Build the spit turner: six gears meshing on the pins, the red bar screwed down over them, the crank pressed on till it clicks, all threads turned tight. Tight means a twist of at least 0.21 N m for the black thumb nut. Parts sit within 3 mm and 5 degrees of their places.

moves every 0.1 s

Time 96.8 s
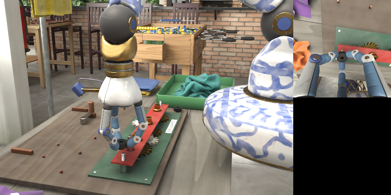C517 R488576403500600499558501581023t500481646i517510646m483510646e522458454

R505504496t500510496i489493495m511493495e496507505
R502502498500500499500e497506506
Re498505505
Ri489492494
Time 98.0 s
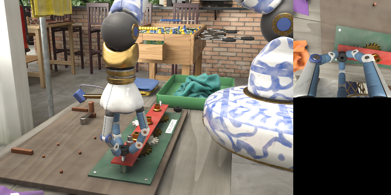C517 R488580403500600499558500582024t500481646i517510646m482510646e520462456

R500507500
R500504500
R500502500
hold
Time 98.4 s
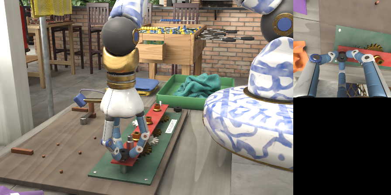C517 R488582403500600500558500582024t500481646i517510646m482510646e518463455

Rt500511495i487492493m514491493
Rt500513494i485491492m515490492
R499500500500504501500t500514493i484490490m517489490
R499500500500524501500i484489491
R499500500500547500500
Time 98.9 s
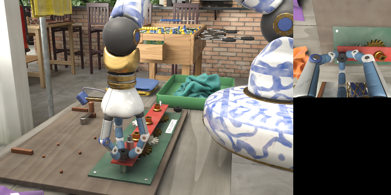C517 R488582403500600500575501566023t500481646i517510646m482510646e519462453

R499500500500558500500
R499500500500560500500
R499499501499562500500
R498499501499561500500
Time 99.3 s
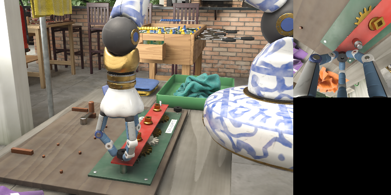C517 R488582403500600499599500485023t500481646i517510646m483510646e521457445

R498499501500561500500
R498499501500561500500
R498499501500561500500
R498499501500561500500
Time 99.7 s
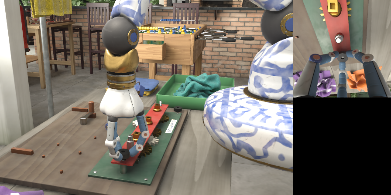C517 R488582403500600499551499414023t500482646i518510646m483510646e523453437

R498499501500561500500
R498499501500561500500t500513494i482490490m515488491
R498499501500561500500
R498499501500560500500i480492490
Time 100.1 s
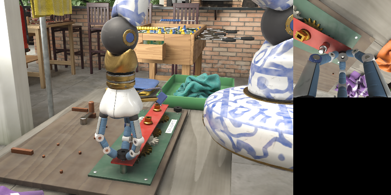C517 R488582403500600500466500406023t500481646i519509646m485510646e525451428

R499499501500561500500
R498499501500561501500m513488492
R498499501500560501500
R498499501500561501500
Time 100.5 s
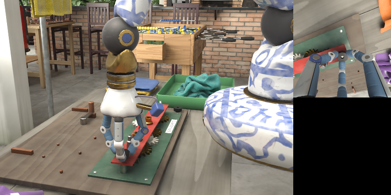C517 R489582403500600500406500467023t500481646i519509646m484509646e527450420

R498499501500561500500
R498498501500562500500
R498499501500561501500i480493490m514491492
R498499501500561501500
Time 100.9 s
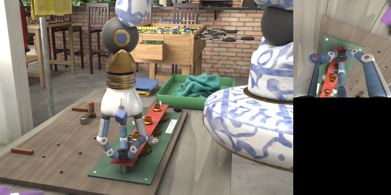C517 R489582403500600500415501552023t500480647i518508646m483507646e529450413

R498498502500560501500
R498498502500561501500
R498499501500560501500i483494491m515493492
R498499501500562501500
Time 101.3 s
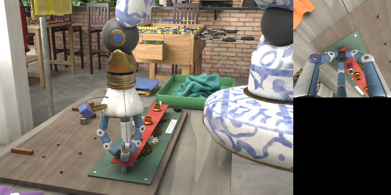C517 R489582403500600499486501599023t500480647i516509646m481507646e532450405

R498498502500561501500i484492491m517493491
R498498502500561501500
R498498502500561501500
R498498501500557501500t500515493i486491492m519493491
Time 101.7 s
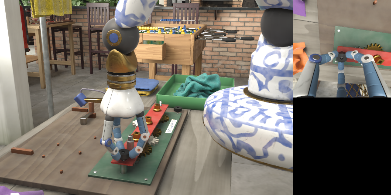C517 R489583403500600499568500574023t500481646i515510646m480508646e534452396

R498498502500537501500
R498498502i486489491
hold
hold
R498498502500500500500t500507497i493494496m510496496
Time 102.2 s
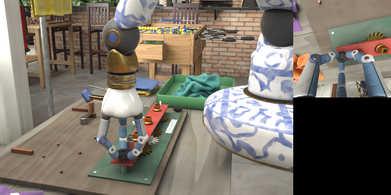C517 R489583403500600499582501557023t500481646i516511646m481509647e535453393

Rt500501500i499500500m501500500
Rt500499500i501500500m499500500
Rt500498500i501501500m499500500
Rt500498499i502501499m500500499
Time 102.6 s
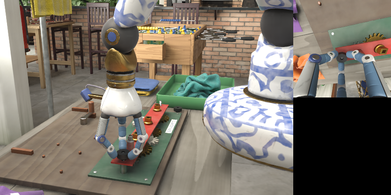C517 R488582403500600499582501557028t500479647i517512646m477511648e535453394

Rt500497500i503501500m500501499
Ri503501500m500501499
Rt500498500
R500497500500487500500m501500499
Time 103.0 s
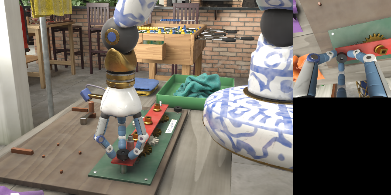C517 R488582403500600499581501559033t500477646i519513646m476512647e535453393

R500491500500463500500m501500499
R500488501500447500500
R501490500501441500500i501500500m501500500
R500494500501440500500t500499500m501501500
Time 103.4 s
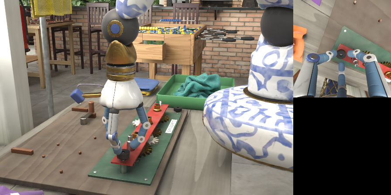C517 R488578403500600500517501599033t500476646i520513646m477511646e536449400

R500498500500441500500i502500500
R500500500500441499500
R500500500500440500500
R500500500500440500500
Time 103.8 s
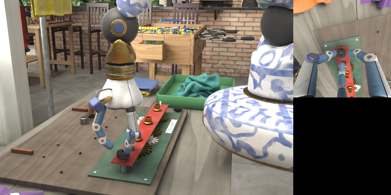C517 R488578403500600499435500576034t500475646i522513646m478512646e534447408

R500500500501441500500
R500500500501440500500
R500499500500441500500
R500499500500441499500
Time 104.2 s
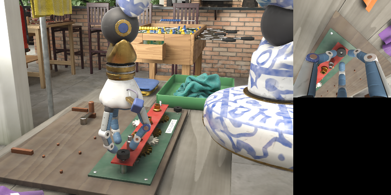C517 R488578403500600500400500498034t500475646i522513646m478512646e532447416

R500500500500440499500
R500500499500440500500
R500500500500441500500
R501500500501440500500
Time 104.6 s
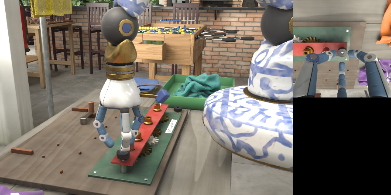C517 R488578403500600500439500421034t500475646i522513646m478512646e530447423

R501500500500440500500
R501500500500441500500
R500500500500441500500
R500500500500440500500
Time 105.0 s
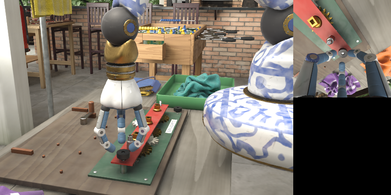C517 R488577403500600499522500403034t500475646i522513646m478512646e528449431

R500501500500440500500
R501501500500441500500
R500500499500440500500
R500500500500440500500
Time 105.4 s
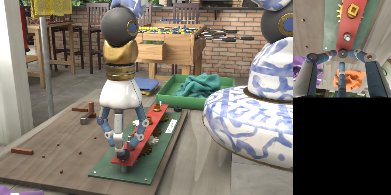C517 R488578403500600499590500456034t500475646i522513646m478512646e525452440

R500500500500441501500
R501502500500441501500
R501507500500440500500
R500510500500440500500
